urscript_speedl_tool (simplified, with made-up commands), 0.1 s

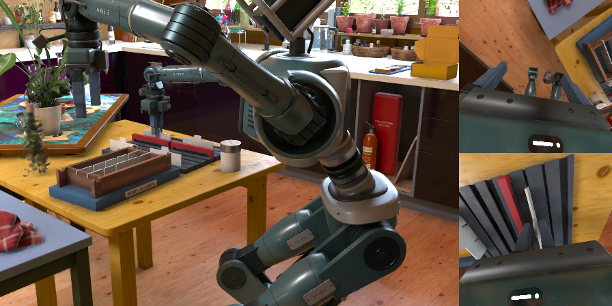R -269 502 1932, 0 100 0, 57 0 82, 18. L -294 234 1104, 0 100 0, 0 0 100, 110. Base. Camera 564, 0 29 96, 100 0 0

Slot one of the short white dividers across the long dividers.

right: speedl(in_tool([0.000, 0.000, -0.003, 0.01, -0.02, 0.03]), a=5)
right: rq_move(254)
left: speedl(in_tool([0.000, 0.000, 0.000, 0.00, 0.00, 0.00]), a=5)
left: rq_move(0)
set_base([0.000, 0.000, 0.00])
